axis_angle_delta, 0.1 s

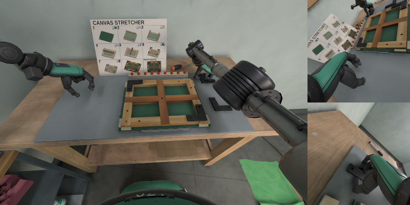R 657 -328 12, 0 0 -100, 0 -100 0, 23, tips 16 21 106, 16 74 108, 6 43 74, -10 40 66, -22 39 59. L 476 262 125, -1 -1 -100, -70 71 0, 41, tips 15 -18 124, 24 -74 125, 6 -75 126, -10 -40 66, -21 -39 59. Base. Head -3 46. Camera 113 -5 463, 64 -4 -77, -5 -100 0

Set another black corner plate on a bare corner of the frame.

right position: 0.0 0.0 0.0; gripper: 1.5; thumb: 0.1 0.5 0.0; index: 0.1 -0.5 0.0; middle: 0.0 0.0 0.0; ring: 0.0 0.0 0.0; little: 0.0 0.0 0.0
left position: 0.0 0.0 0.0; thumb: 0.0 0.0 0.0; index: 0.0 0.0 0.0; ring: 0.0 0.0 0.0; little: 0.0 0.0 0.0
base: 0.0 0.0 0.0
head: 0.1 -0.1
